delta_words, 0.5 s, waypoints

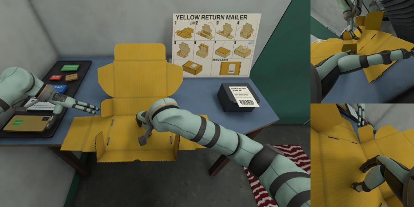R -40 470 296, 0 100 -1, -58 0 81, 41, tips 13 12 104, 17 65 105, 4 66 105. L -315 459 350, 6 100 0, -100 6 -8, 81, tips 92 13 55, 23 -120 82, 4 -129 85. Base. Head 0 35. Camera 1285, 0 74 67, 100 0 0

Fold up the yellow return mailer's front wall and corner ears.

R right 1 down 10 tipnear 1 tipright 1 open 3t500501501i500499501m500506502 L right 1 down 2 away 3 tipaway 0t500500500i500500500m500500500 B500500500
